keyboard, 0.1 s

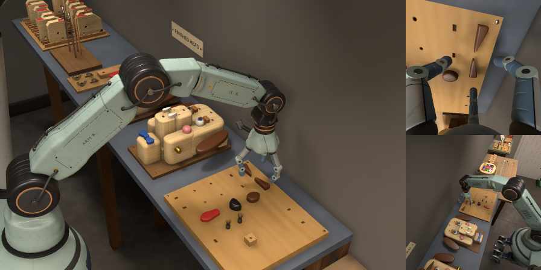R 184 905 1059, 0 100 0, 98 0 22, 86, tips 0 -52 147, 44 25 147, -44 25 147. Base. Camera 957, 1 59 80, 100 -2 0

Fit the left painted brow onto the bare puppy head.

-
